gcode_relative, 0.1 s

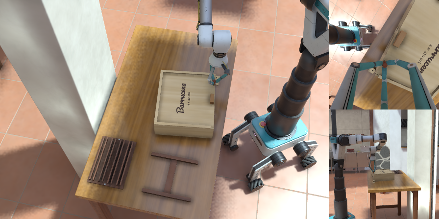R 435 -132 129, 2 0 -100, 86 -51 2, 10, tips 0 -10 199, 11 7 199, -9 6 199. Base. Camera 1033 776 1611, -18 -49 -85, -92 38 -3

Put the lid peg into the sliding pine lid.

G91 G1 X-0.8 Y0.5 Z-2.6 A0.0 B0.0 C0.0 S6.1
